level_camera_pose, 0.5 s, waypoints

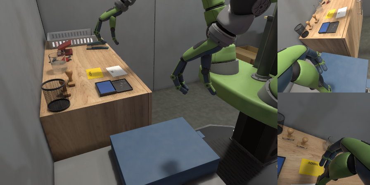R -141 245 897, -5 100 0, -100 -5 -3, 47, tips 15 8 146, 23 70 144, 6 70 144. L 168 277 485, 12 99 -6, 90 -14 -42, 63, tips 15 -1 145, 23 -79 144, 6 -79 144. Camera 610, -1 51 86, 100 2 0
R465561474495600500400495497047t500500500i500500500m500500500 L542569371512599494590486458063t500500500i500500500m500500500

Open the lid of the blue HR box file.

R463563476491600501402491517044t500503500i500501500 L546578376514598485565480427061t500499500
